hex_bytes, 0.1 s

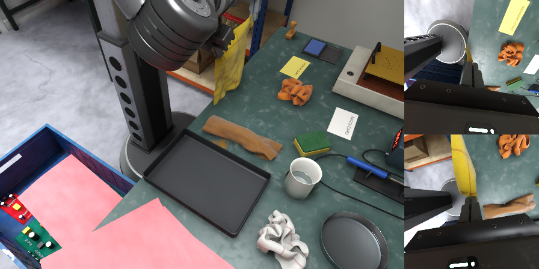R 49 517 706, 24 91 34, 82 0 -57, 2. L 169 498 879, -1 100 0, 82 1 -57, 2. Base. Camera 741, 0 79 61, 100 0 0

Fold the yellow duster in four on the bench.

7E681482C800800800FFF80080F82B800800800FB9800800800
